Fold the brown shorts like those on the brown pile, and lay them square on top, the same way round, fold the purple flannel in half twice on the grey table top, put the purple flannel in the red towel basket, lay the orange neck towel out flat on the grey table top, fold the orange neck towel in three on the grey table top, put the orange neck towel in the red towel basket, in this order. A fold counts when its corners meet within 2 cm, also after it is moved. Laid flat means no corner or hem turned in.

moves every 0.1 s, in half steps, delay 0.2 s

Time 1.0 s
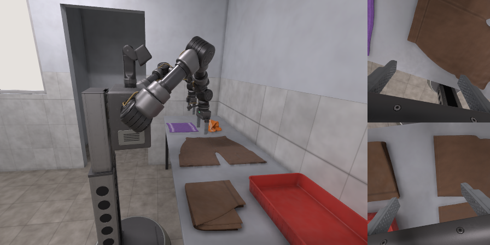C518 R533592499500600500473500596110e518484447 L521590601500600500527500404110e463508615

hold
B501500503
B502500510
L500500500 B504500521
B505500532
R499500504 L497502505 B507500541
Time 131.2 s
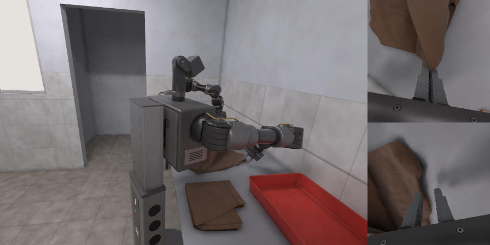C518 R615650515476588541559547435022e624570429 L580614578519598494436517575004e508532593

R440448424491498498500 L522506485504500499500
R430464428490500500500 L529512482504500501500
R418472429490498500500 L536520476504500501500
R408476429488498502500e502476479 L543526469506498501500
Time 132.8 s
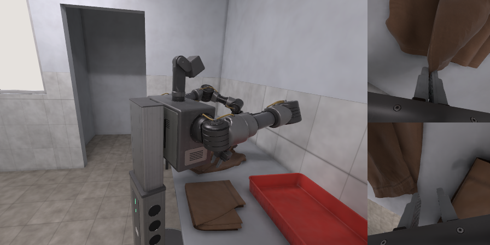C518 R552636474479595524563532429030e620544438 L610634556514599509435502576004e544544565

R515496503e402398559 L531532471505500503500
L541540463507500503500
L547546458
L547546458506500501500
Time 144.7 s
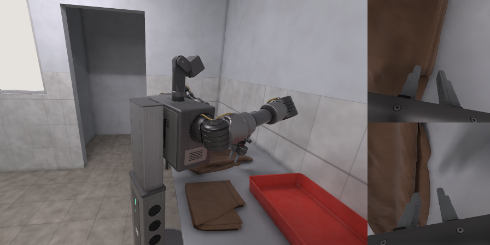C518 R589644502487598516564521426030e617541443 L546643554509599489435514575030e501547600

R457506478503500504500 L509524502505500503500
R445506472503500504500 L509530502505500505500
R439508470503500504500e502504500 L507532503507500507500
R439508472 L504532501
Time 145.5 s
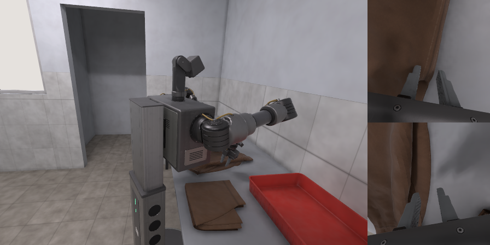C518 R571646494484597518563524427030e617543443 L548653555505600494435508575030e508553597

R465506487 L502516500
R476504491 L502512500
R482502493
hold
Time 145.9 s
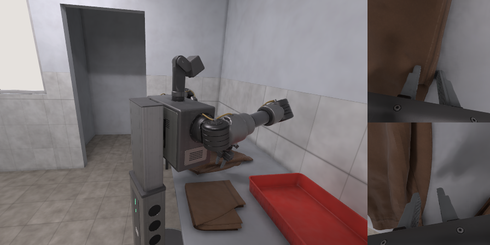C518 R563647490484597518563524427030e615545447 L549657555505600495435507575030e510555597

L500500498
hold
hold
hold
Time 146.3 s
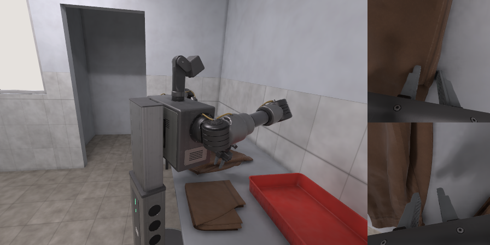C518 R561647490484597518564524427030e615546448 L549657554505600495435507575030e510556597

L498500500500500500491
hold
R500500500 L500500500
hold
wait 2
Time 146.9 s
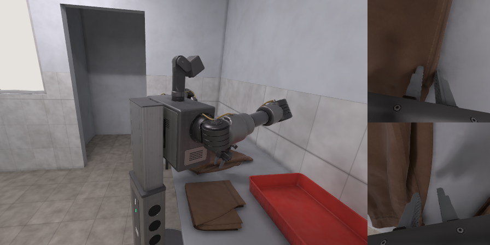C518 R561647490484597518564524427030e615546448 L549657554505600495435507575021e510556597

L500500500500500500493
hold
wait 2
L500500500500500500495
hold
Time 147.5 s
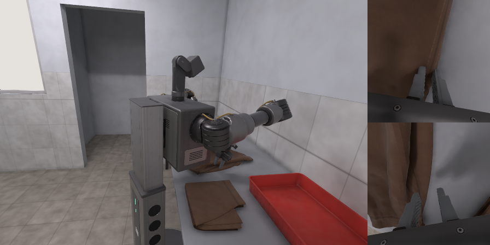C518 R561647490484597518564524427030e615546448 L549657554505600495435507575014e510556597

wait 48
L500500500500500500495
hold
hold
hold
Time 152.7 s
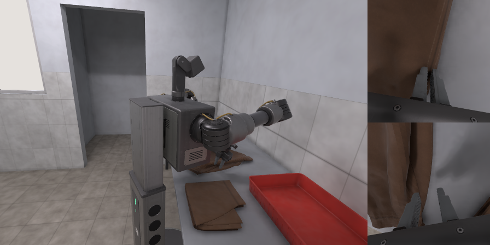C518 R561647490484597518564524427030e615546448 L549657554505600495435507575007e510556597

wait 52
R499502504 L500492500
R498504509500500498500 L500484500498500500508
R497510515495500497500 L507474503498500498500
R494514522493500493500 L511468506495500497514
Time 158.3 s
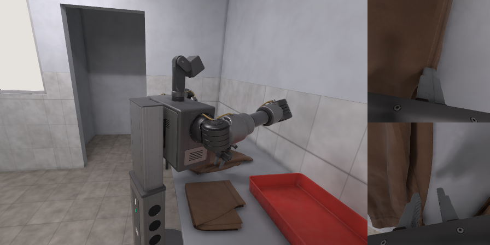C518 R561647490484597518564524427030e615546448 L549657554505600495435507575000e510556597

R493518526490500492500 L524470509495500497500
R491518528490500492500 L536482515495500497512
R490520531490500492500e456500556 L553492520495500497500
R491522526490500492494e456500554 L562496524497500495504
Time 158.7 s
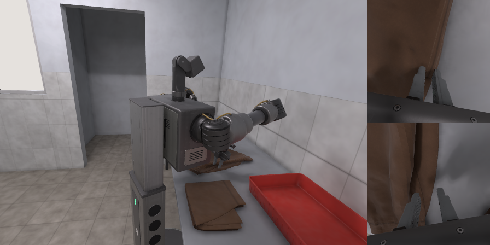C518 R561650494488598514564519426030e611547455 L551652556506600492435510575014e508552598

R492522520492500491500e466508542 L551504520497500496500
R494522511e477518527 L533512514
R497522507 L517526505
R501520504 L511534502
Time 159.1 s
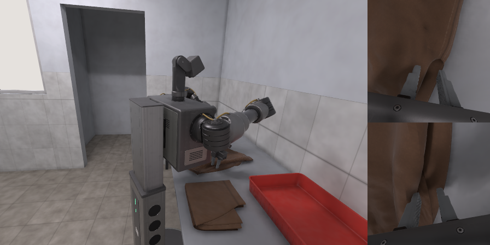C518 R559654499493599507565510425024e603547465 L561651560509599490435513575030e510552596

R500516502500500500500 L504532499
R498510500 L502522500
L500510500
hold
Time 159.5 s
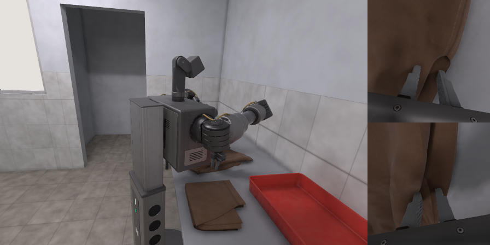C518 R558658500494600507565509425024e602551467 L564656560508599489435514575030e513557595

hold
R500502500500500500494 L502500498500500500492
R500502500500500500490 L502500498500500500490
R502502500500500500490 L504500497500500500490
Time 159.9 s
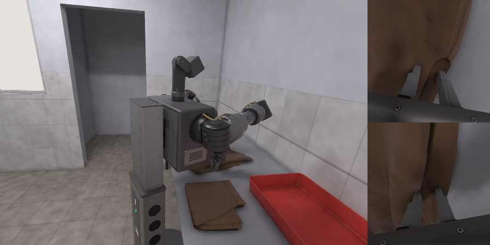C518 R558658500494600507565509425024e602551467 L564658560509599489435514575030e513557595

R502502498500500500493 L504500497500500500490
L503502495
R500502498500500500495 L503502495500500500495
R502502498 L503500495500500500495
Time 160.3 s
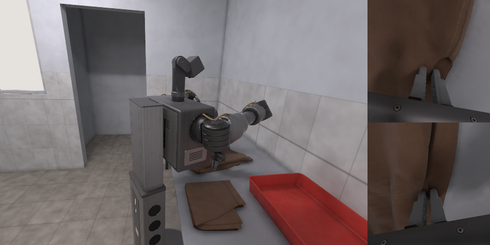C518 R558658500494600507565509425005e602551467 L564658560509599489435514575010e513558595

hold
L502500498
hold
hold
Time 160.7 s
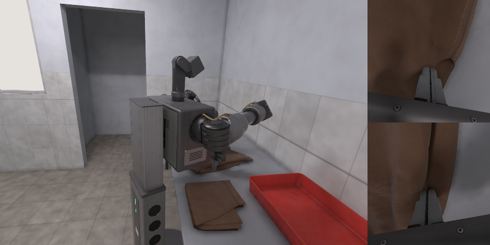C518 R559658500494600507565509425002e602551466 L565658559509599489435514575000e514558595

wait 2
L500496500
L498490500500498500507
L498480500502494502500e500482500
L496474503503490504509e500474500
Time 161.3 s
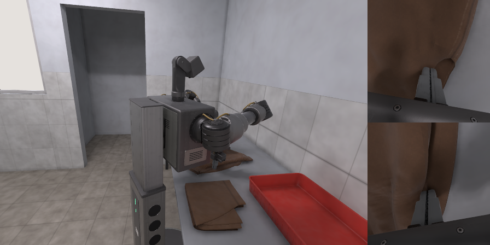C518 R559658500494600507565509425002e602551466 L565658559509599489435514575000e514558595

L496472503503484505500
L494474501502480508500
L494478501502474510500
L492484502500470512503
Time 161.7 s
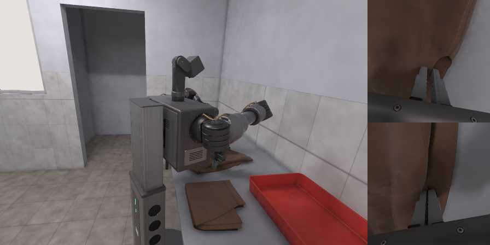C518 R559658500494600507565509425002e602551466 L564653560507599492429511569009e514554594

L494488501500466512500
L494488499498464513500
L494490501500464512500
L492492502500466512504
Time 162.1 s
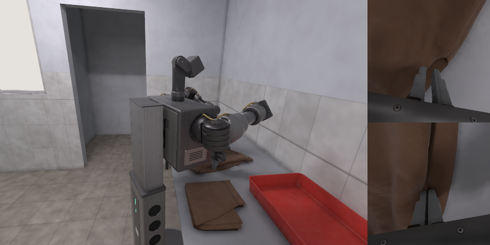C518 R559658500494600507565509425002e602551466 L563650560501600493416505554012e516552593

L494492501500466512500
L494492499498466513500
L494494499498466513500
L492496500500466512504e505496497
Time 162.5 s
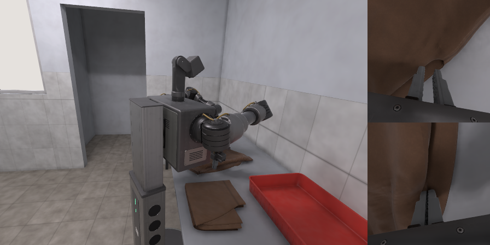C518 R559658500494600507565509425002e602551466 L562648560495600492405498532016e517552592

L494496499500464512500e509496494
L494496499500464512500
L494498499500466512500
L492500502500466512500
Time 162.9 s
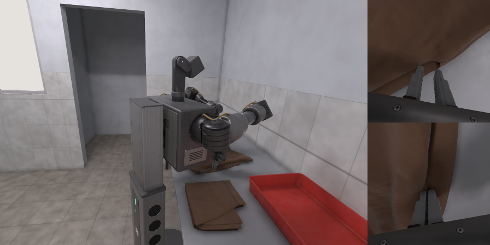C518 R559658500494600507565509425002e602551466 L560647560489599490401490509020e519551592

L494500501502466510500
L494500501502466510504
L494500499502464512500e507496494
L492500500502464512500e505486495
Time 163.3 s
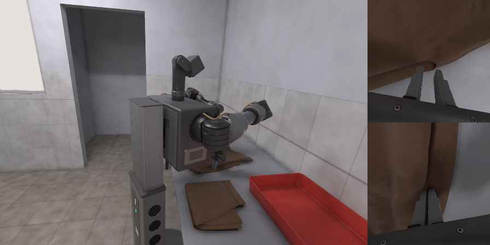C518 R559658500494600507565509425002e602551466 L559647560484598487402483486020e519553591

L494500499502466512500e507488494
L492502500502466512500
L494502499502466510500
L492506500502466510500
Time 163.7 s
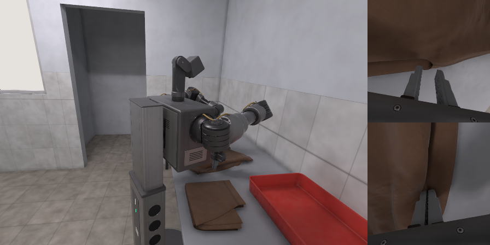C518 R559658500494600507565509425002e602551466 L557647560480597485410476463024e520551590

L494504501502468510500
R500502498 L494502501502472510504
L496502499501480506500
L498502498501488504500
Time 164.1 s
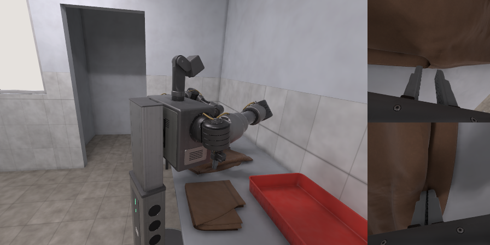C518 R559658500494600507565509425002e602551466 L556648560477596481423471444024e520553591

L498502500500494502500
L500500500
hold
hold
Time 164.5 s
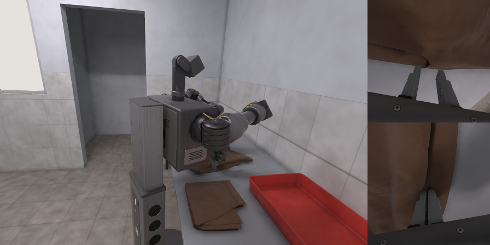C518 R559658500494600507565509425002e602551466 L556648560477595480428469438028e520554591

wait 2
L500504498
L498506498
L495514497
L495518497
L494526493
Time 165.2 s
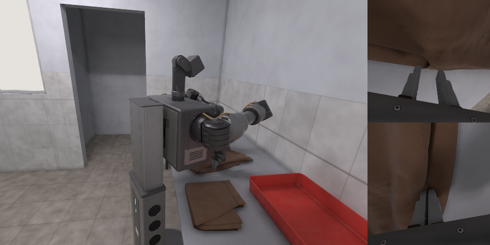C518 R559658500494600507565509425002e602551466 L555649560477595480428469438028e520555591

L494528493
L493528493
L493524495
L495518495
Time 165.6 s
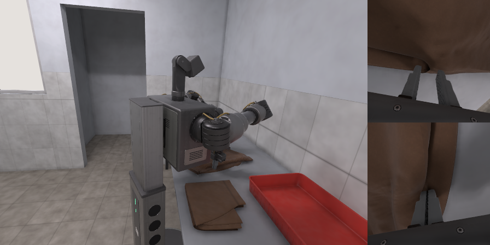C518 R559658500494600507565509425002e602551466 L554654559476595480428469438028e520558591

L497512496
hold
hold
hold
